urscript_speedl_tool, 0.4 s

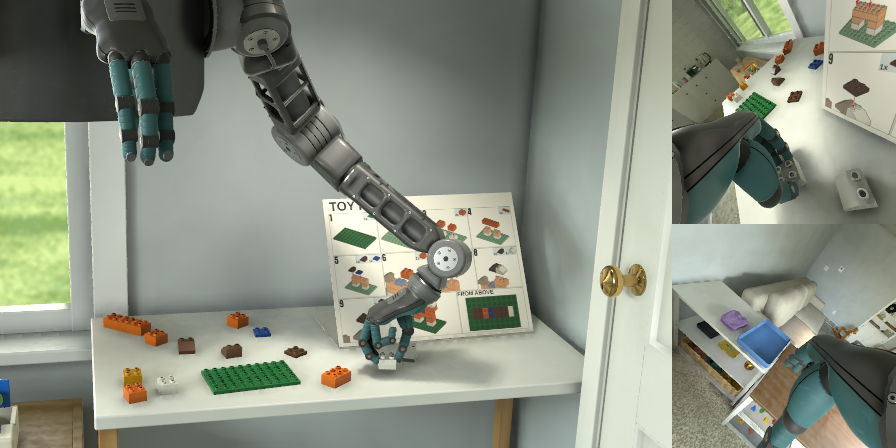R -178 180 958, 0 100 0, 41 0 -91, 96, tips 15 -12 123, 21 106 124, 4 106 125, -13 107 122. L 118 724 1753, 0 100 0, 100 0 3, 25, tips 15 -25 124, 24 -65 125, 5 -65 125, -10 -40 60. Base. Camera 1535, 1 26 97, 100 -3 0

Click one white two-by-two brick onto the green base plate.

speedl(in_tool([0.000, 0.000, 0.000, 0.00, 0.00, 0.00]), a=5) # right
rq_move(0) # right
set_thumb([0.000, 0.000, 0.000]) # right
set_index([0.000, 0.000, 0.000]) # right
set_middle([0.000, 0.000, 0.000]) # right
set_ring([0.000, 0.000, 0.000]) # right
speedl(in_tool([-0.022, -0.146, -0.075, 0.01, 0.01, 0.90]), a=5) # left
rq_move(227) # left
set_thumb([0.000, 0.000, 0.000]) # left
set_index([0.000, 0.000, 0.000]) # left
set_middle([0.000, 0.000, 0.000]) # left
set_ring([0.000, -0.003, -0.005]) # left
set_base([0.000, 0.000, 0.000])
